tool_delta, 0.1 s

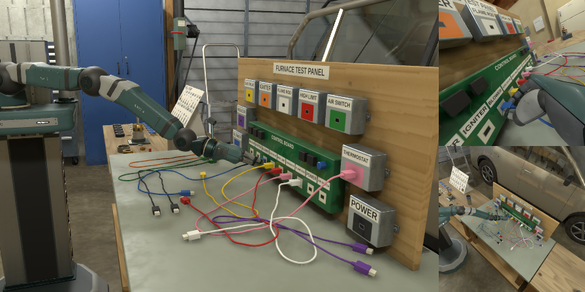R 120 333 1149, 85 37 37, 41 -4 -91, 4, tips 16 37 123, 15 68 125, 7 45 62. Base. Camera 395, 0 24 97, 100 0 0

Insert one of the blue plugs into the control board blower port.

R508495483500500500504t500497499i500504500m500500500 B500500500
